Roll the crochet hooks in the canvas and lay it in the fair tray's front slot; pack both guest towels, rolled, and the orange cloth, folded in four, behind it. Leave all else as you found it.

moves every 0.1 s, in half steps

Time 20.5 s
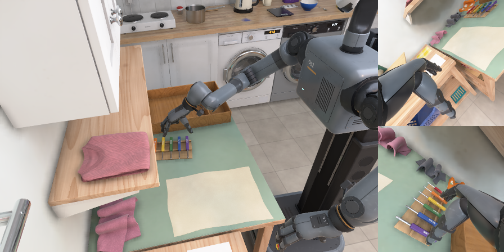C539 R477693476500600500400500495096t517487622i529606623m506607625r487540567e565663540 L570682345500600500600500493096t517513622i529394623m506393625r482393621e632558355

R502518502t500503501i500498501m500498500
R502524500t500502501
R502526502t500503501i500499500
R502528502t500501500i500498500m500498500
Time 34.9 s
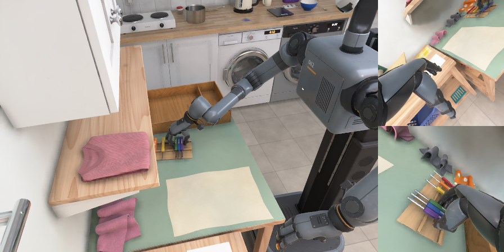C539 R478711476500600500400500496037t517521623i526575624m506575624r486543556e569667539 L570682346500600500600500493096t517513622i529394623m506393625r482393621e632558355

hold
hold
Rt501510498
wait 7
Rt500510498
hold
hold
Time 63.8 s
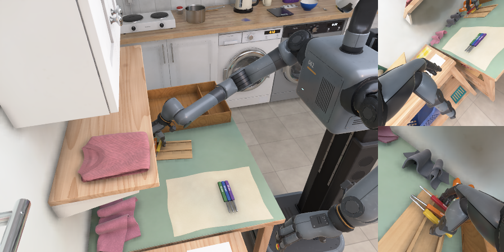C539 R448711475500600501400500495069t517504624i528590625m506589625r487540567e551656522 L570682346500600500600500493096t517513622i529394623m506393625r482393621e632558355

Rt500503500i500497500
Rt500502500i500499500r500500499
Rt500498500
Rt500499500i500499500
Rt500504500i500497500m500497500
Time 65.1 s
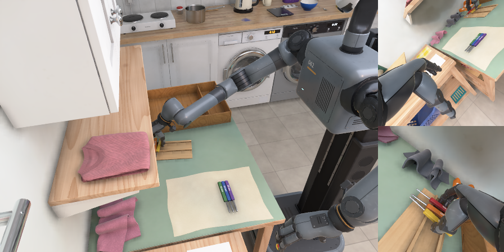C539 R448711475500600501400500495055t517511624i527583625m506582624r487540566e551656522 L570682346500600500600500493096t517513622i529394623m506393625r482393621e632558355

Rt500501500i500499500
Rt500501500m500499500
hold
Rt500506500i500497500m500497500r500500499
Rt500503500r500500501
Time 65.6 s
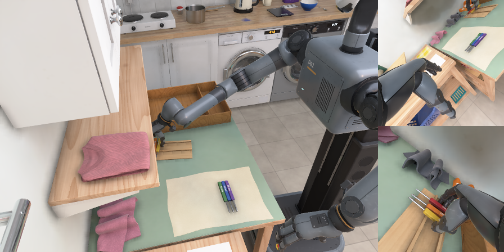C539 R448711475500600501400500495050t517514624i527580625m506580625r487540566e551656522 L570682346500600500600500493096t517513622i529394623m506393625r482393621e632558355

Rt500504500r500501500
Rt500499500r500500501
Rt499500500i500499500m500499500
Rt500501500
Rt500506500i500497500m500497500r500500498
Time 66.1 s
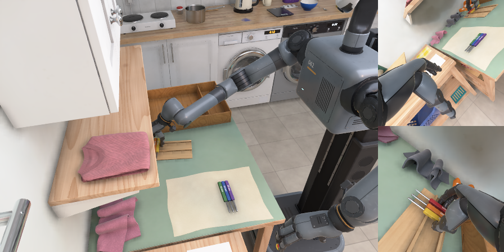C539 R448711475500600501400500495047t517515624i526579625m506579625r487540567e551656522 L570682346500600500600500493096t517513622i529394623m506393625r482393621e632558355

Rt500502500r500500499
Rt500504500i500497500
Rt500499500i500499500r500500501
Rt500501500i500499500m500499500
Rt500506499i500497499m500497499r500500499
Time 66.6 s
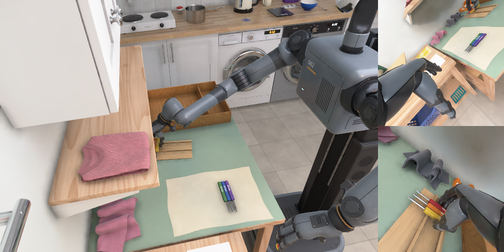C539 R448711475500600501400500495041t517518624i526576625m506576624r487540567e551656522 L570682346500600500600500493096t517513622i529394623m506393625r482393621e632558355

Rt501510498i500495499m500495499r500500497
Rt501510498i500495499
Rt501510498i500494499m500495499r500500497
Rr500500497
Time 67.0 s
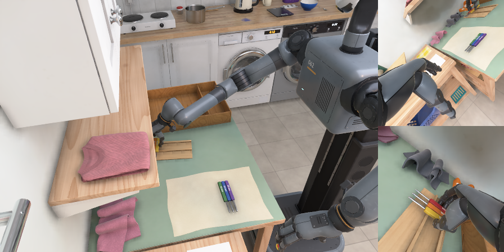C539 R448711475500600501400500495037t517521623i526575624m506575624r487540563e551656522 L570682346500600500600500493096t517513622i529394623m506393625r482393621e632558355

Rt501510499i499493500m500494499r500500497
Rr500500497
Rr500500497
Rt501511498i500494499m500495499
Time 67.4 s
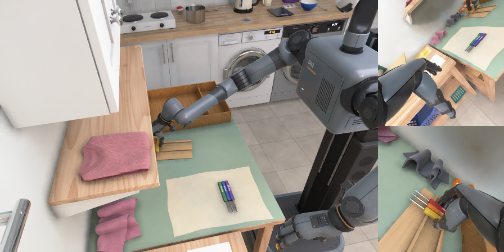C539 R448711475500600501400500495037t517520624i526574625m506574624r487540559e551656522 L570682346500600500600500493096t517513622i529394623m506393625r482393621e632558355

Rr500501498
Ri500495499
Rr500501499
Rr500501499
Rr500501499
Rr500501499
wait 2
R502494500
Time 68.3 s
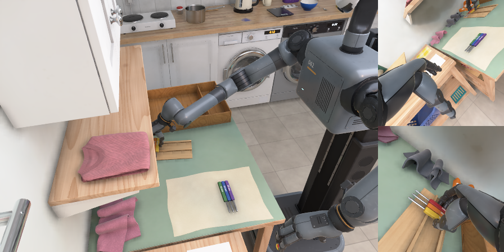C539 R448711475500600501400500495037t517520623i526574625m506574624r486543556e551656522 L570682346500600500600500493096t517513622i529394623m506393625r482393621e632558355

R504486502
R506478501
R510472501
R516470498
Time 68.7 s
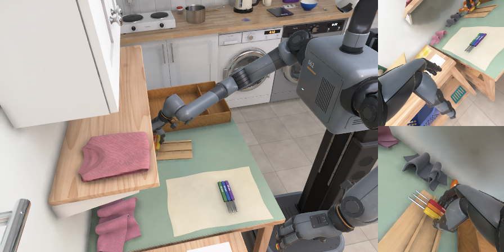C539 R450705475500600501400500495037t517520623i526574625m506574624r486543556e551656524 L570682346500600500600500493096t517513622i529394623m506393625r482393621e632558355

R523472494
R537480484e510506521
R548490475e516510520
R555496472
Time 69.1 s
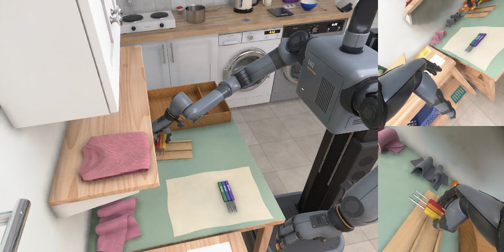C539 R459702471499600501400499495037t517520623i526574625m506574624r486543556e554658528 L570682346500600500600500493096t517513622i529394623m506393625r482393621e631558355

R555494472
R555496470
R553498468
R551498465
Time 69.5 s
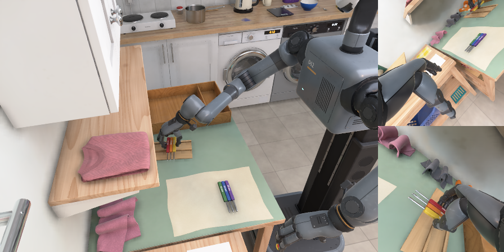C539 R471701464500600501400500496037t517520623i526574625m506574624r486543556e559662530 L570682346500600500600500493096t517513622i529394623m506393625r482393621e632558355

R548500461500498500500
R546500459500496500500
R546500457500496498500
R546498455500496498500i500494499
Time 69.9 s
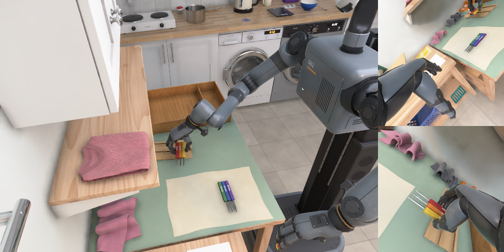C539 R481701455500600500400500493037t517520623i526574625m506574624r486543556e561665528 L570682346500600500600500493096t517513622i529394623m506393625r482393621e631558355

R546498457500496500500e505508489
R546500457500496500500e505508489
R546500459500496500500e507510485
R546500457500496498500e508510483
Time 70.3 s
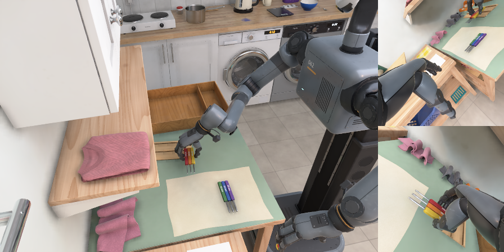C539 R492701445500600500400500490037t517520623i526574625m506574624r486543556e563667525 L570682346500600500600500493096t517513622i529394623m506393625r482393621e632558355

R546500457500496498500e506510481
R546500457500496500500e506510481
R546500457500496500500
R546498457500496500500
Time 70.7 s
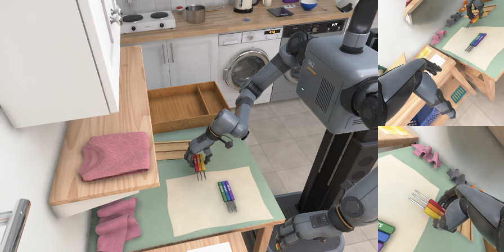C539 R502701436500600500401500487037t517520623i526574625m506574624r486543556e564669521 L570682346500600500600500493096t517513622i529394623m506393625r482393621e632558355

R546500457500496500500
R546500457500496500500
R546500457500496498500
R544498459500496500500
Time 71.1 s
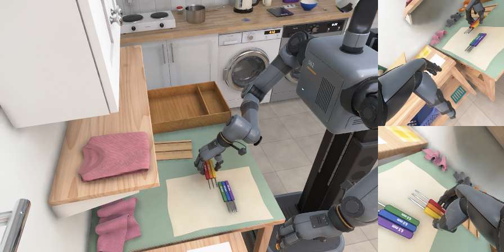C539 R512701426500600500401500484037t517520623i526574625m506574624r486543556e566672515 L570682345500600500600500493096t517513622i529394623m506393625r482393621e632558355

R546500457498496500500
R544502457498496500500e503502474
R542506459
R534514462500498500500
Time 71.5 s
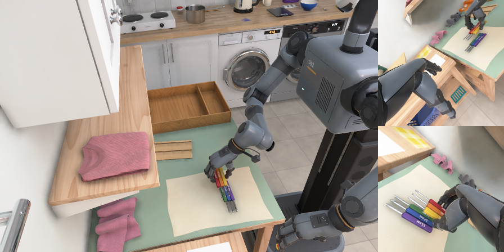C539 R521702417499600500402499482037t517520623i526574625m506574624r486543556e567672509 L570682346500600500600500493096t517513622i529394623m506393625r482393621e632558355

R527520467t500511498
R521518474
R518518478
R510514485t501511498
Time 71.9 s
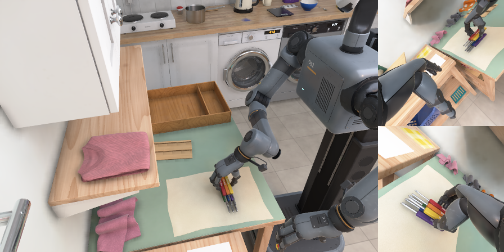C539 R525707411500600500402500482037t516520623i526574625m506574625r486543556e569673504 L570682345500600500600500493096t517513622i529394623m506393625r482393621e632558355

R509508489
R505504493
hold
Rt502511498
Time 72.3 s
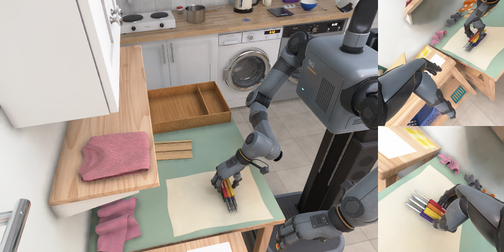C539 R526707410500600500402500482037t516520623i526574625m506574625r486543556e569674503 L570682345500600500600500493096t517513622i529394623m506393625r482393621e632558355

hold
hold
hold
R500502500t501511498
R500504500
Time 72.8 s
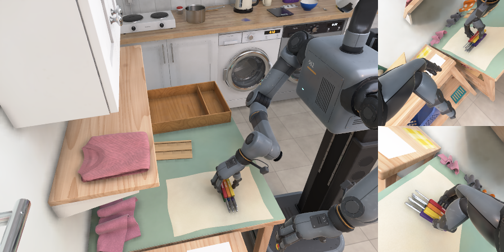C539 R526708410500600500402500482037t517520623i526574625m506574625r486543556e569674503 L570682345500600500600500493096t517513622i529394623m506393625r482393621e632558355

R500504500
R500504500
R500504500
R502504500
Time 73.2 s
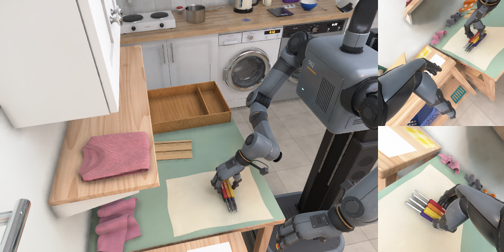C539 R526709410500600500402500482037t517520623i526574625m506574625r486543556e570674503 L570682345500600500600500493096t517513622i529394623m506393625r482393621e632558355

R502504500502500498500
R500504500
R498504500500500500500
R500506500
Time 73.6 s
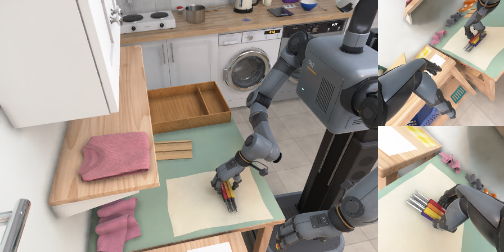C539 R526710410500600500402500482037t517520623i526574625m506574625r486543556e570674503 L570682345500600500600500493096t517513622i529394623m506393625r482393621e632558355

R500506500
R500504500
hold
R502502500
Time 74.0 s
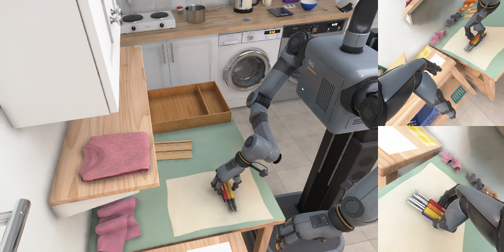C539 R526711410500600500402500482037t517520623i526574625m506574625r486543556e570674503 L570682345500600500600500493096t517513622i529394623m506393625r482393621e632558355

hold
hold
hold
Rt500505499i500497499m500497499
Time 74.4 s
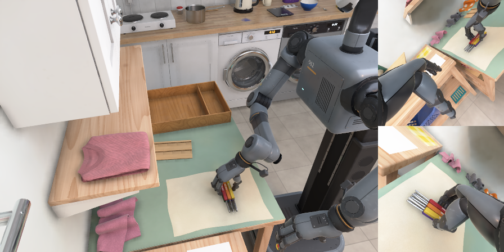C539 R526711410500600500402500482037t517520623i526574625m506574625r486543556e570674503 L570682345500600500600500493096t517513622i529394623m506393625r482393621e632558355

Rt500501500i500499500m500499500
Rt500499500i500501500m500501500
Rt500499500i500502500m500502500
Rt500498500i500503500m500503500
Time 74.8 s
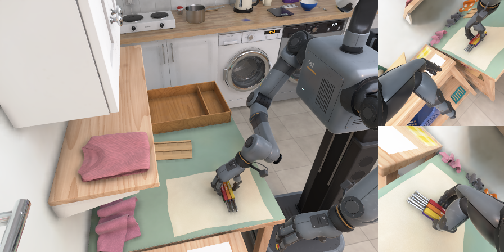C539 R527711410500600500402500482041t517518624i526576625m506576625r486543556e570674503 L570682345500600500600500493096t517513622i529394623m506393625r482393621e632558355

Rt500498500i500503500m500503500
Rt500494500i501506500m500506500r500499504
Rr500499505
Rr500499505
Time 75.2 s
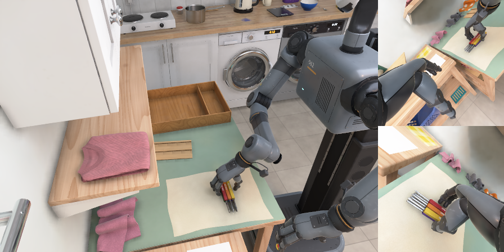C539 R526711410500600500402500482051t517513624i527581625m506581625r487542560e570674503 L570682345500600500600500493096t517513622i529394623m506393625r482393621e632558355

Ri500501500r500499505
Rr500499505
Rr500499504
hold
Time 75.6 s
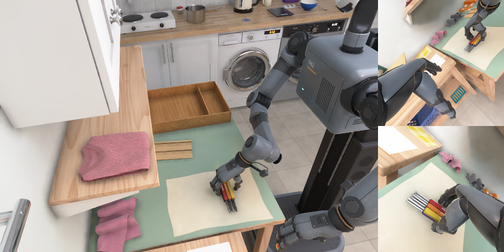C539 R526711410500600500402500482054t516512624i527582625m506582625r487540566e570674503 L570682345500600500600500493096t517513622i529394623m506393625r482393621e632558355

hold
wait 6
R500496500 L500496500
R500486500e494484503 L500486500e500486500
R500470500e494466503 L500470502e500470498
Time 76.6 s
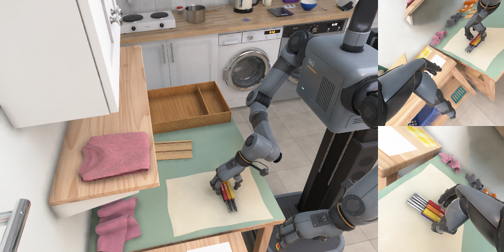C539 R526708410500600500402500482054t516512624i527582625m506582625r487540566e570673503 L570680345500600500600500493096t517513622i529394623m506393625r482393621e631556355

R500458502e498458502 L500458502e500458500
R500450502e500458500 L502448500e499450510
R500452502e500460500 L500450500e499452510
R500458500e500460500 L500458502e498458502
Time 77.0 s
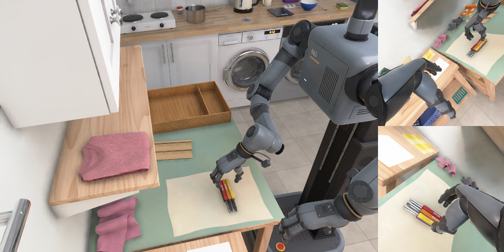C539 R527698410500600500402500481054t516512624i527582625m506582625r487540566e569664503 L570669346500600500600500493096t517513622i529394623m506393625r482393621e631546357

R500460500e500460500 L500460500e498460500
R500460500e500460500 L500462498e500460498
R500462500e500460502 L500462500e500462498
R500462500e500460500 L500460500e500460498
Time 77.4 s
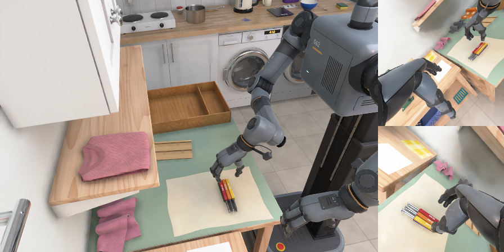C539 R526689410500600500402500481054t516512624i527582625m506582625r487540566e569655503 L570661345500600500600500493096t517513622i529394623m506393625r482393621e631537357

R500462500e500460500 L500460500e502460498
R500466500e502460502 L500468500e503466492
R500480500e502470502 L500480502e503478486
L500494500
